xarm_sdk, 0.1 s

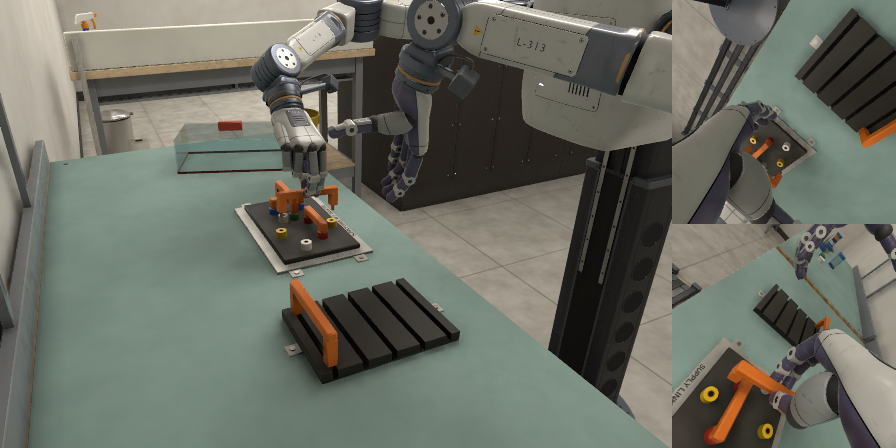R 619 -70 110, 7 11 -99, -7 99 10, 7, tips 15 36 123, 24 58 126, 6 58 125, -10 42 56, -22 42 51. L 608 113 207, 74 -31 -59, 65 11 75, 96, tips 15 27 114, 21 -121 114, 4 -122 116, -12 -122 112, -28 -117 92. Base. Camera 922 747 470, -36 -82 -44, -92 40 -1
right.set_servo_cartesian([619.3, -69.7, 109.6, 174.2, 4.4, -176.3])
right.set_gripper_position(61)
right.move_thumb(15.2, 36.2, 123.4)
right.move_index(24.0, 58.0, 125.6)
right.move_middle(6.0, 58.1, 125.0)
right.move_ring(-10.1, 42.1, 56.2)
right.move_little(-22.0, 41.8, 50.9)
left.set_servo_cartesian([607.5, 113.3, 207.1, 128.3, 16.6, 79.8])
left.set_gripper_position(850)
left.move_thumb(14.8, 27.2, 114.0)
left.move_index(21.1, -121.1, 114.4)
left.move_middle(3.9, -121.8, 116.0)
left.move_ring(-12.4, -121.5, 111.7)
left.move_little(-28.1, -117.0, 92.4)
base.move(0.0, 0.0, 0.0)

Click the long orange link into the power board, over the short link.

right.set_servo_cartesian([617.1, -86.0, 89.7, 179.8, 0.1, -179.2])
right.set_gripper_position(0)
right.move_thumb(23.5, 84.7, 89.0)
right.move_index(17.6, 28.0, 109.4)
right.move_middle(4.2, 31.4, 108.0)
right.move_ring(-10.6, 41.6, 56.9)
right.move_little(-21.6, 41.8, 50.7)
left.set_servo_cartesian([607.9, 113.0, 207.0, 128.3, 16.5, 79.8])
left.set_gripper_position(849)
left.move_thumb(14.6, 27.5, 113.4)
left.move_index(21.2, -121.3, 114.3)
left.move_middle(3.9, -121.7, 115.7)
left.move_ring(-12.3, -121.6, 111.7)
left.move_little(-28.3, -117.4, 92.0)
base.move(0.0, 0.1, 0.0)
